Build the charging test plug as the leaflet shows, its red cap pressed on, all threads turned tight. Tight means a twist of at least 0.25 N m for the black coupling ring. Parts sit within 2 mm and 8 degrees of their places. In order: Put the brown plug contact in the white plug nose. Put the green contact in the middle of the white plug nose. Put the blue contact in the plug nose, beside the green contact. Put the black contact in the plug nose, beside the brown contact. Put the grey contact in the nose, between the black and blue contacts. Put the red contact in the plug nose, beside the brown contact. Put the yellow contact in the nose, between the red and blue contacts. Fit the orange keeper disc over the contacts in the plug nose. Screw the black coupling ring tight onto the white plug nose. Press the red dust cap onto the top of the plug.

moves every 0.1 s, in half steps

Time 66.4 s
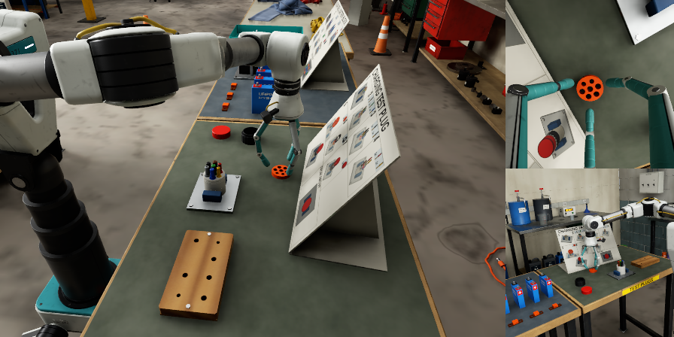C536 R519628431500600500461500592061t500463699i532519700m468518699e458539364

R496518501500500498500e500508498
R496526501e502512500
R498528502e502512502
R498520502t500505500i496497500m504498500
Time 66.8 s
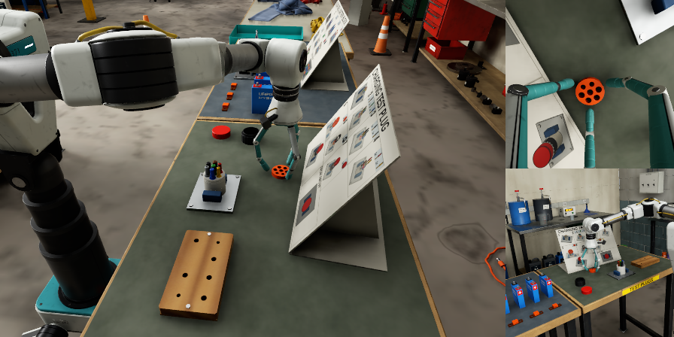C536 R518632431501600500461500592061t500463699i532519700m468518699e458540364

R498512502
Rt500505500i495497500m504498500
Rt500505500i495497500m504498500
Rt500505500i495497500m504498500
Rt500501500i499500500m501500500
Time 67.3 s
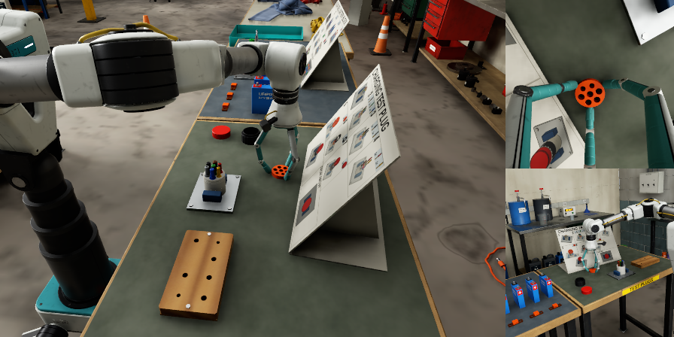C536 R518633431501600500461500592049t500470700i527515700m473516700e458540364

Rt500505499i492496498m507496498
Rt500510497i485492496m514491496
Rt500514496i481489494m518489495
hold
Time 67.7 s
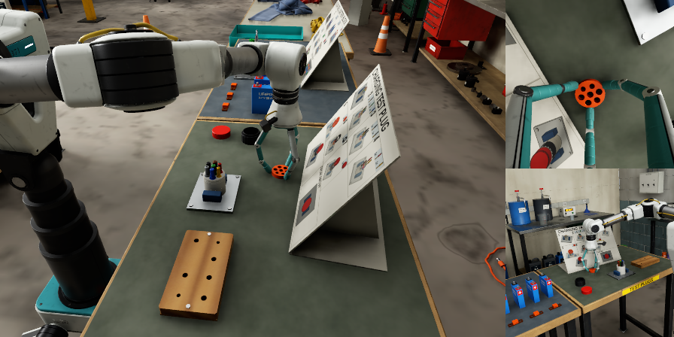C536 R518633431501600500461500592046t500472699i525515699m473515699e458540364

R498492502500498500500
R498478502t500512497
R494458501500484502500m518490495
R486438497500460502500
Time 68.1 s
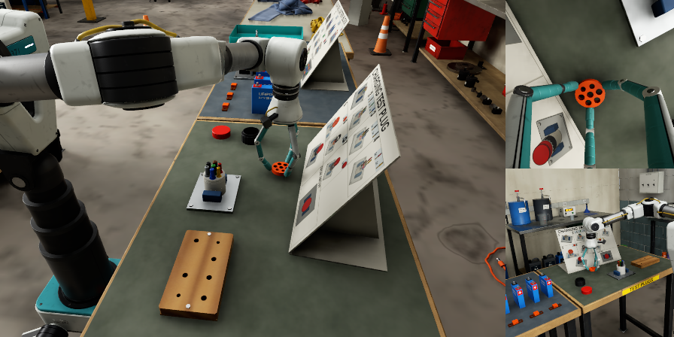C536 R518630431500600500456500590046t500472699i525515699m474516699e458539363

R464424487500434502500
R436420472500414500500e479456435
R412422458500402500500e469452411
R395430450500396500500e465456402
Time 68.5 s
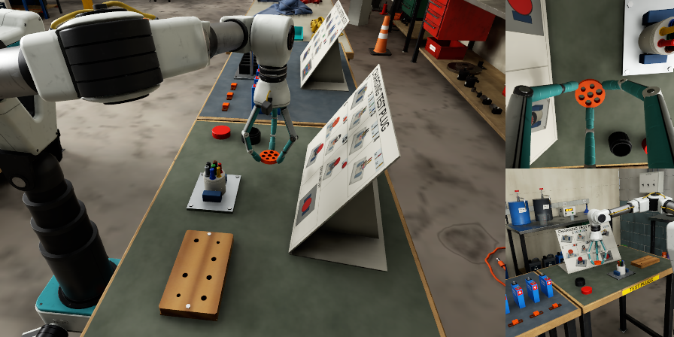C536 R508617426501600500420500560046t500472699i525515699m474516699e455533354

R387436449500392500500
R383440448500388502500
R383444448498388502500e455480411
R385448449498392502500e454484416
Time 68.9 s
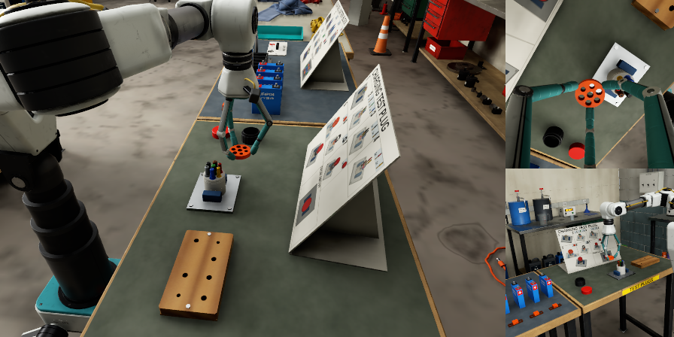C536 R490608418501600500400501502046t500472699i525515699m474516699e448528338

R398468455498396502500e459496425
R419498463500404502500e470512442
R445522478500420502500
R470532488500446502500
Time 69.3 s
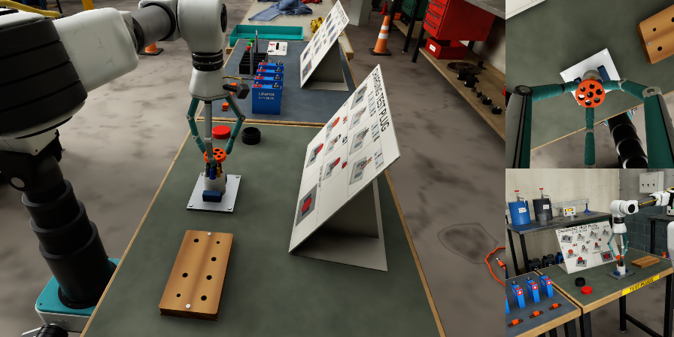C536 R477607411500600500412501452046t500472699i525515699m474516699e442528327

R486526497500470502500
R494514501500486502500
hold
hold
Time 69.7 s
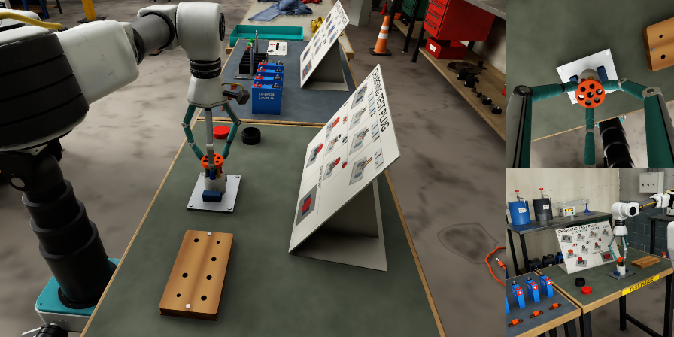C536 R476610411500600500417500444046t500472699i525515699m474516699e442530326

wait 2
R499500504
R501504504
R501506504
R501510504
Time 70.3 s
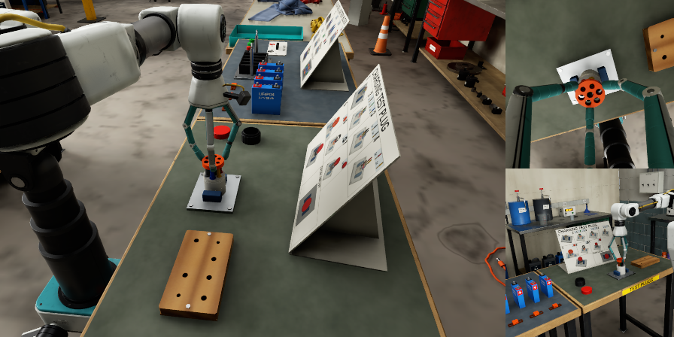C536 R476611411499600500417500444046t500472699i525515699m474516699e443531327

R500512502
R498512502
R498512502
R498514502
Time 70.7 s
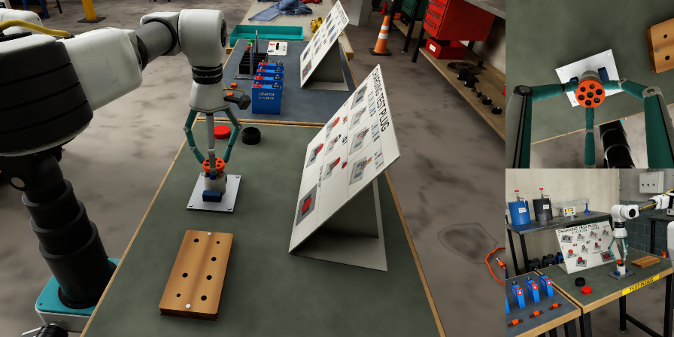C536 R477613411499600500417500444046t500472699i525515699m474516699e443532327

R498514502
R498514502
R498512502
R497512504
